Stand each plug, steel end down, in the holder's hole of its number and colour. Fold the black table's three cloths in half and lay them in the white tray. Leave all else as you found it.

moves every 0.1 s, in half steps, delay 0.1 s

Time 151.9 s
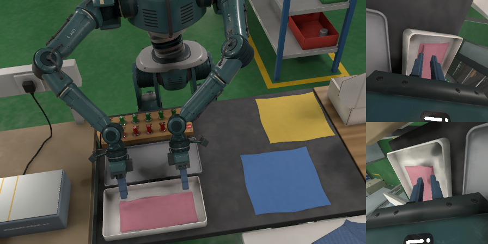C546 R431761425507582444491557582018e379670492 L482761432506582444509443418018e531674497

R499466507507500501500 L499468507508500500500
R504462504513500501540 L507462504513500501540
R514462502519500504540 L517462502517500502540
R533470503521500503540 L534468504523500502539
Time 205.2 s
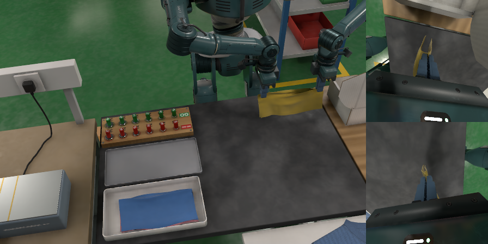C546 R557738513501600501491500600002e486661502 L610738518500600500509500400003e666658561

R452484493 L454484493e477494460
R452484493 L453484495e480490462
R453482492 L453482492
R454482493 L456482492
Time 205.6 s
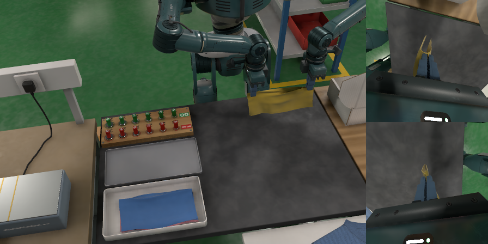C546 R547734512501600501491500600002e475658502 L600734516500600500509500400003e661655552

R456484495 L457484493
R462486494 L464486494
R470490494 L472490495
R479492497 L481494496
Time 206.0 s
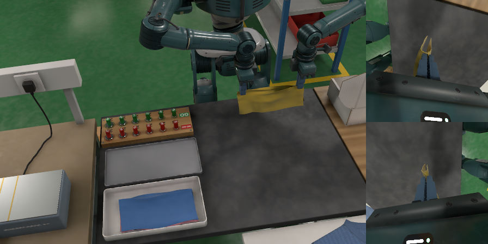C546 R538730510501600501491499600002e465655503 L590730515500600500509500400003e656654545

R486494498 L489496498
hold
L500500500
hold
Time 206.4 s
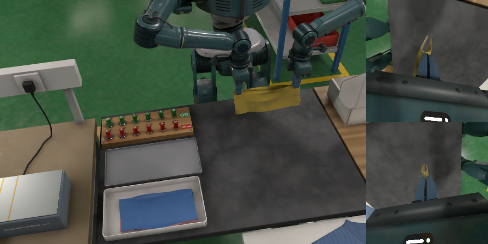C546 R534729510501600501491499600002e462654504 L587729514500600500509500400003e654653542

hold
hold
hold
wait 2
R497500494 L498500496499500499500
